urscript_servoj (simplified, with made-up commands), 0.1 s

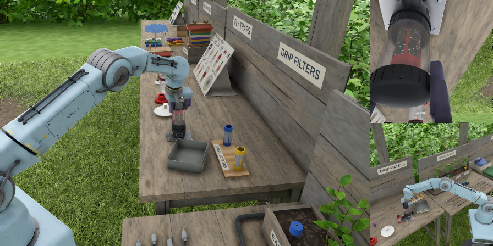R joints 5 60 11 52 -20 74 -85, 763 21 138, 9 18 -98, -90 44 0, 56. Torso joints 576. Camera -60 -641 669, 71 51 -49, 59 -81 1
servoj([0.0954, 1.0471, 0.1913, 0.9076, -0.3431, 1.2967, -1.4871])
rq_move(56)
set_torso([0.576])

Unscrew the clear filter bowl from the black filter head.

servoj([0.1750, 1.1083, 0.3823, 0.8090, -0.5678, 1.4681, -1.8731])
rq_move(90)
